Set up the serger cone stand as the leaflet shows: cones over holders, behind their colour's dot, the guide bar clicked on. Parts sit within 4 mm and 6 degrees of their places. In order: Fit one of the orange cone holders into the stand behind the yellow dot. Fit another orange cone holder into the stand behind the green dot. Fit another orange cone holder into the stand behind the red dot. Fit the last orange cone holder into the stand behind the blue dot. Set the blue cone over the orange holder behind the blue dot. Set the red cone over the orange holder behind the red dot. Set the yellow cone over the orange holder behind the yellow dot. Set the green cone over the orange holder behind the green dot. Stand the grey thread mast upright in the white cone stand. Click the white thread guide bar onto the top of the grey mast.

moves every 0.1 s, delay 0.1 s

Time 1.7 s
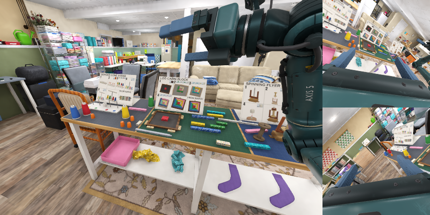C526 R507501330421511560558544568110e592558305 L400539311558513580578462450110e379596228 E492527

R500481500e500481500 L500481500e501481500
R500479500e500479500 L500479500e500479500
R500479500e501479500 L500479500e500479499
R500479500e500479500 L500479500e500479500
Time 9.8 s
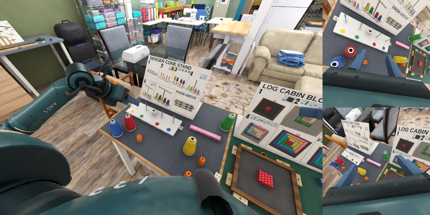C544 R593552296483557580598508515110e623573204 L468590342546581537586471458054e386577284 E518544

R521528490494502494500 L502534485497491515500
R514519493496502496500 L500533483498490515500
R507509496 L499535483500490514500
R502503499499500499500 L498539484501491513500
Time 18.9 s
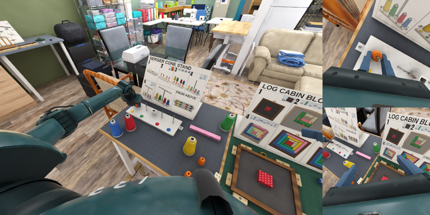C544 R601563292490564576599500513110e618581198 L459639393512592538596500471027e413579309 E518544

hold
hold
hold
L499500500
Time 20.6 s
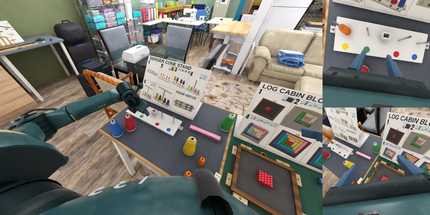C544 R601563292490564576599500513110e618581198 L474626364522592532581501441054e401577302 E518544

L531495453499512501500
L531495453499513501500
L530494454499513500500
L530494453499513500500
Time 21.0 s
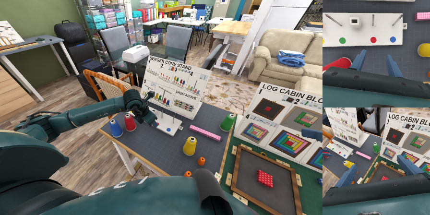C544 R601563292490564576599500513110e618581198 L487623344526593526569501427054e403579302 E518544

L530495453499513501500
L529494454499513501500
L530494453499513501500
L530495454499512500500
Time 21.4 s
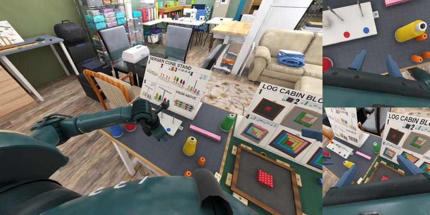C544 R601563292490564576599500513110e618581198 L501620321530593519551501414054e411584304 E518544

L530495454499512500500
L529498453499512501500
L528504455499511501500
L525515460499508500500
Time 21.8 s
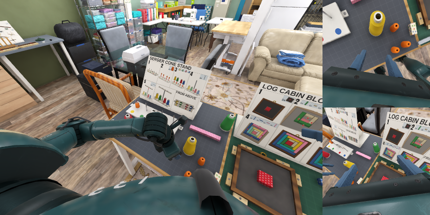C544 R601563292490564576599500513110e618581198 L514618301532594513535501406054e425589306 E518544

L520524468499505500500
L513524478
L507518488
L503511494
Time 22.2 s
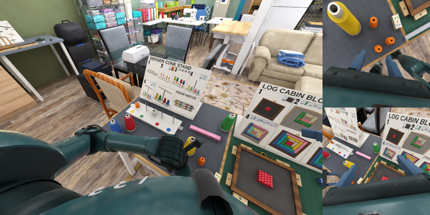C544 R601563292490564576599500513110e618581198 L522626287533594509527500404054e435596303 E518544

hold
hold
hold
L502507501
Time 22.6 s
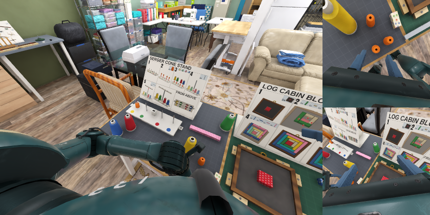C544 R601563292490564576599500513110e618581198 L523629285533594509527500404054e435597302 E518544

L505516502
L506523502
L506525501
L505521501
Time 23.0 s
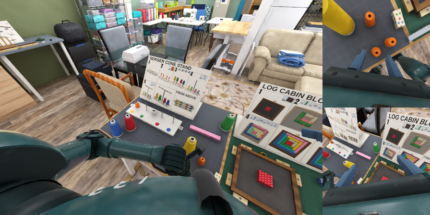C544 R601563292490564576599500513110e618581198 L525636286533594509527500404054e435598300 E518544

L503515501501500500463
L502508501
L501504500
hold
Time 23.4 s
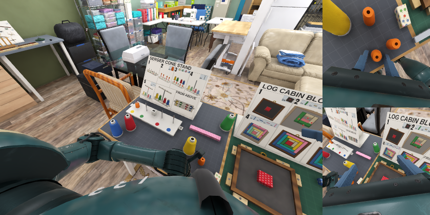C544 R601563292490564576599500513110e618581198 L526642286533594510527501404038e435600298 E518544

hold
hold
hold
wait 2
L499493502
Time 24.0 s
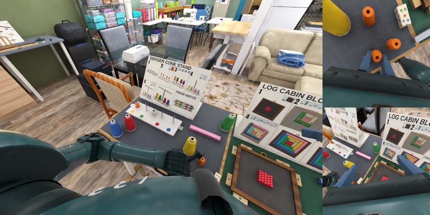C544 R601563292490564576599500513110e618581198 L526642286533594510527501404027e435600298 E518544

L497485506500499500500
L492479516500494500500
L485478528500487500500
L479483540500480500500
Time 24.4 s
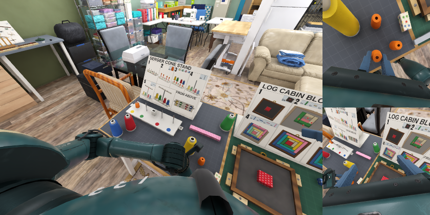C544 R601563292490564576599500513110e618581198 L525637290533594511530501405027e434598300 E518544

L475488548500475499500
L473490551500473499500
L472490552500471500500
L472490552500471500500
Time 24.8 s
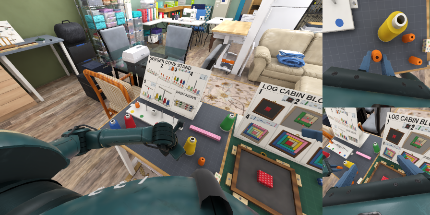C544 R601563292490564576599500513110e618581198 L513630312527594522565499424027e426594302 E518544

L473490550500471500500
L473490549501471500500
L474490548501471500500
L473490548500471500500
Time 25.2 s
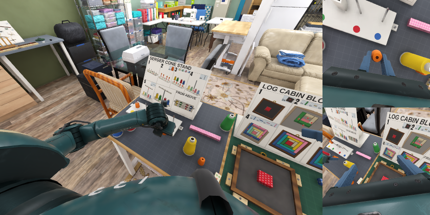C544 R601563292490564576599500513110e618581198 L503626331516594530589499454027e421591303 E518544

L473490548500471500500e500488511
L472491548501472500500e499481515
L472490549501472500500e501480516
L472489549500472500500e504479517
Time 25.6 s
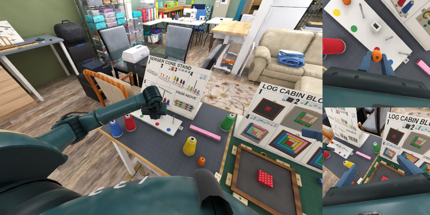C544 R601563292490564576599500513110e618581198 L490622355500594534600500501027e421586308 E518544

L473489548500473500500e508481515
L475492545501477500500e510485512
L478496539501483500500
L483499529501490500500
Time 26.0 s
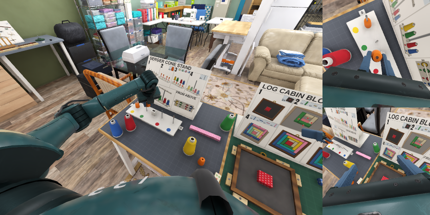C544 R601563292490564576599500513110e618581198 L478619375487594532593500537027e424578314 E518544

L490502519500496500500
L496502509
hold
hold
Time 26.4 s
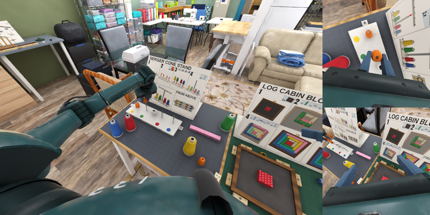C544 R601563292490564576599500513110e618581198 L474619382485594531590500544027e427576316 E518544

hold
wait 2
L502505500
L503510500
L502512500
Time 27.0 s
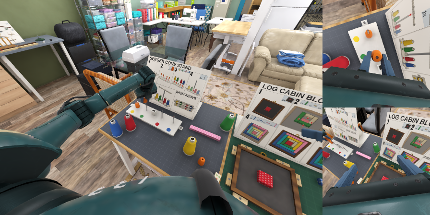C544 R601563292490564576599500513110e618581198 L475620382485594531590500543027e427576316 E518544

L501511501
L501514501
L500518500
L500526500
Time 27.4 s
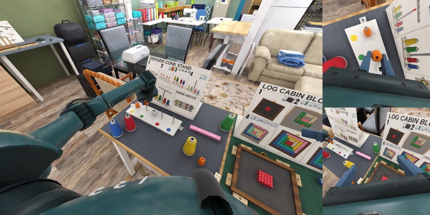C544 R601563292490564576599500513110e618581198 L476625383485594531590500543027e428578315 E518544

L500530500
L500528500
L500522500
L500513501
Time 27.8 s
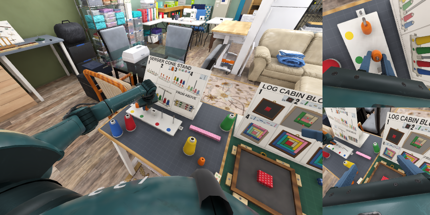C544 R601563292490564576599500513110e618581198 L475637382485594531590500543027e429581313 E518544

L500507500501500500519
hold
hold
hold
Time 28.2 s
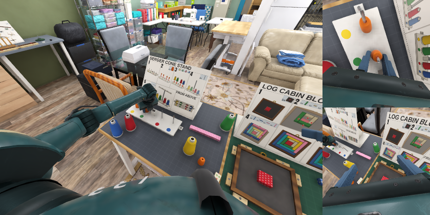C544 R601563292490564576599500513110e618581198 L476640382485594532590500543036e430583313 E518544

hold
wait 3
E496500
E484500
E475500
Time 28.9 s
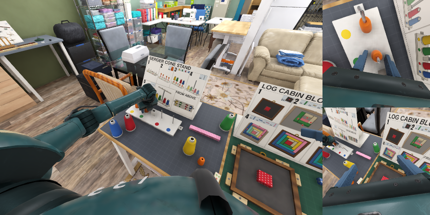C544 R601563292490564576599500513110e618581198 L475640382485594532590500544046e430583313 E517544

E477500
hold
hold
hold
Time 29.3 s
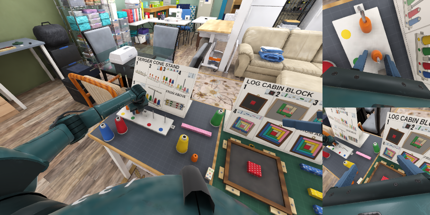C544 R595563301483564575598500522110e620581209 L461640380482594530586500551046e422583306 E512544

hold
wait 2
L501492498
L503482495500501500508
L507471488500503500500
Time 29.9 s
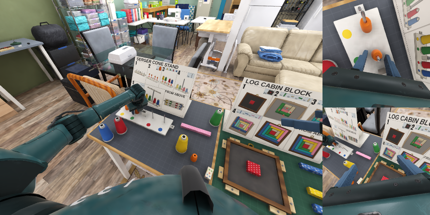C544 R595563302483564574597500523110e620581210 L460639379482594530585500552046e421582306 E512544

L512467478500506500500
L517473467500511500500
L521484458500516500500
L522494454500518500500
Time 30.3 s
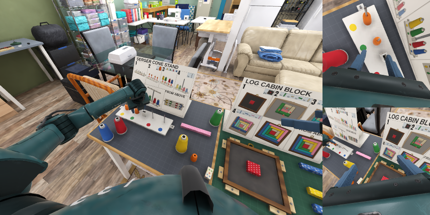C544 R595563302482564574597500523110e620581210 L465627370485594532590499543054e415581305 E512544

L523499453501519500500
L522501454501519500500
L523501454500520500500
L523501454500520500500
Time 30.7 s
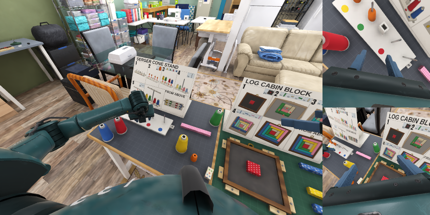C544 R595563302482564574597500523110e620581210 L476625348497593537599498513054e409583300 E512544

L523501454500519500500
L524500455500519500500
L526500456501519500500
L529500457501519500500
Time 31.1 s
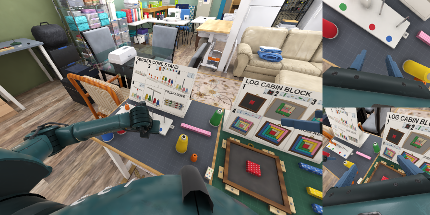C544 R595563302482564574597500523110e620581210 L486625328508593537599498484054e408585297 E512544

L531500459500519500500
L533500461500519500500
L536500462501520500500
L538500465501519500500e531501513
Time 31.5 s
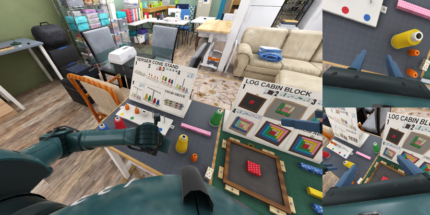C544 R595563302483564574597500523110e620581210 L500624310518592535590499457054e415590297 E512544

L540500466501519500500e535498515
L541499468500519500500e538499512
L541500467500519500500e540495513
L539503468501517500500e539495509
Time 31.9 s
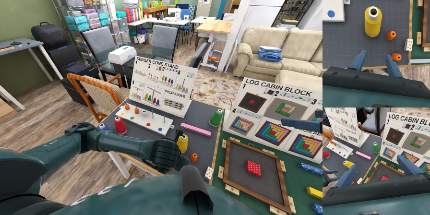C544 R595563302483564574597500523110e620581210 L517624296527592530574500433054e430590302 E512544

L535507470501514500500e535501501
L524510477500508499500e524506495
L514512484499503499500
L506508493
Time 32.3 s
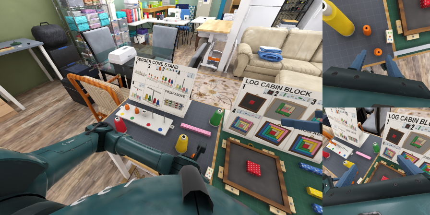C544 R594563302483564574597500523110e620581210 L529627284532591526562500421054e445590304 E512544

hold
hold
L499500500
L500501500
L501508500
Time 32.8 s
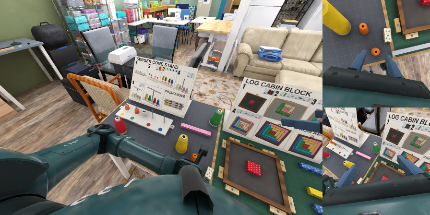C544 R595563302483564574597500523110e620581210 L530629283532591525562500421054e446591302 E512544

L502516501
L503523503501501500500
L504525504
L503521502500500500500
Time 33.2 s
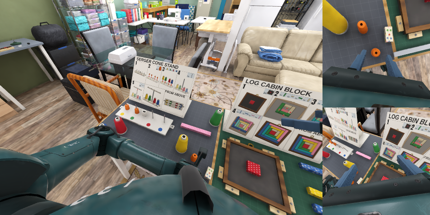C544 R595563302483564574597500523110e620581210 L531633283533591525562500421054e445593301 E512544

L502515501500500500463
L501509501500500500500
hold
L500501500
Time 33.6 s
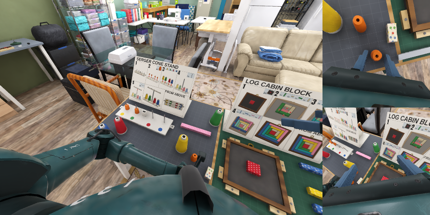C544 R595563302483564574597500523110e620581210 L532642284533591526561500421041e445595299 E512544

hold
hold
L500500500
L500499500
L499492502500498500500
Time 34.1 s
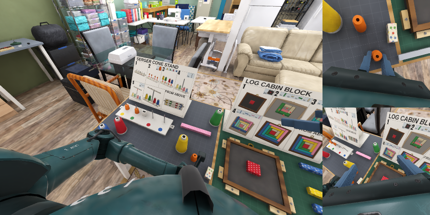C544 R595563302483564574597500523110e620581210 L532642284533591525561500421026e445595299 E512544

L495484506500495500500
L485478514500491500500
L475476524500487500500
L466479531500486500500
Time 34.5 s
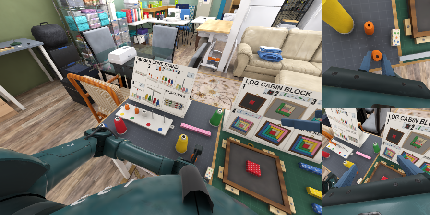C544 R595563302482564574597500523110e620581210 L528635288530591528569500427026e443593301 E512544

L461483536500486500500
L462486538500485500500
L464487542501485500500
L469488545501485500500
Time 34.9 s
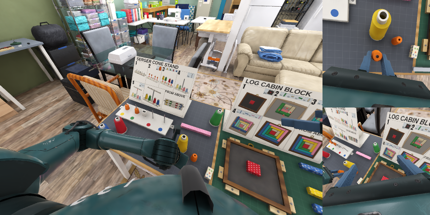C544 R595563302482564575597500523110e620581210 L512628304523591534583500444026e428589303 E512544

L473488548500485500500
L477490550500486500500e484483506
L480491552500486500500
L482491552500486500500
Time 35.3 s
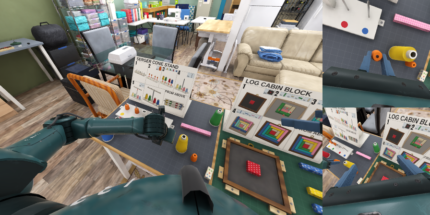C544 R595563302482564575597500523110e620581210 L501623325515591538593500463026e418582305 E512544

L482491553500485500500
L482491552501485500500
L483492551501486500500
L483493549501488500500
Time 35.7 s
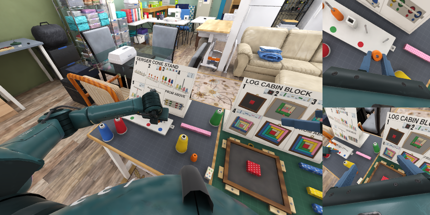C544 R595563302483564574597500523110e620581210 L493620348507591541599500484026e417577307 E512544

L484495545500489500500
L487499534500493500500
L491502521
L495502510
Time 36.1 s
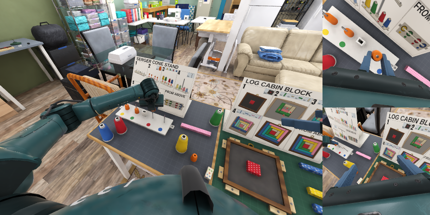C544 R595563302483564574597500523110e620581210 L488618364501591541600500497026e419574310 E512544

hold
L500500500
hold
L500501500
L499505499
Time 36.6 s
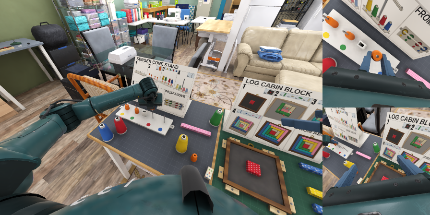C544 R595563302483564574597500523110e620581210 L486619367501591541600500497026e419573310 E512544

L499509498
L499511498
L500512499
L500515500
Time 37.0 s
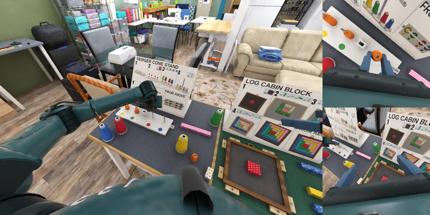C544 R595563302483564574597500523110e620581210 L486623366501591541600500497026e418575309 E512544

L500519501
L500525501
L500529500
L500527500
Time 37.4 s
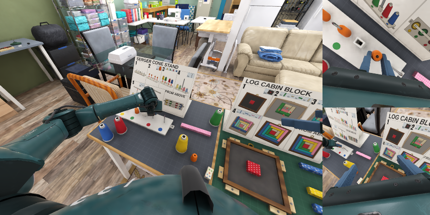C544 R595563302483564574597500523110e620581210 L486632367501591541600500497026e419578308 E512544

L500521500
L500512500
L500506500500500500520
hold
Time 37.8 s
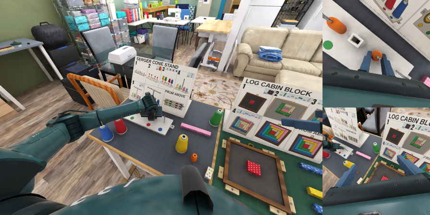C544 R595563302483564574597500523110e620581210 L486640366501591541600500497026e421581306 E512544

L500501500
hold
hold
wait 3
L500492499
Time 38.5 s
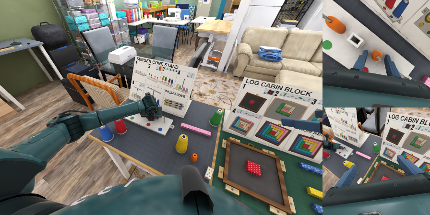C544 R595563302483564574597500523110e620581210 L486640366501591541600500497046e421581306 E512544

L500482499
L500469498500501500500
L500458497500502500500
L500451496500503500500
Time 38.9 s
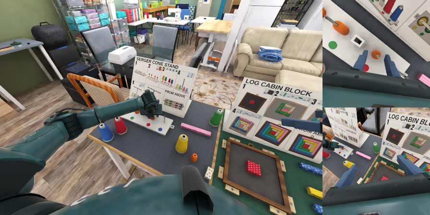C544 R595563302483564574597500523110e620581210 L486633366501591541600500497046e419579307 E512544

L500448495500503500500
L501448494500503500500
L502449490500503500508
L505456479500503500500
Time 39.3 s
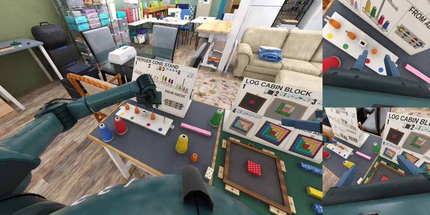C544 R595563302482564574597500523110e620581210 L486611364504591542600500492046e416571310 E512544

L508465467500504500500e497487504
L511482457500504501500
L512497452500503501500
L514507450500502500500e504504500
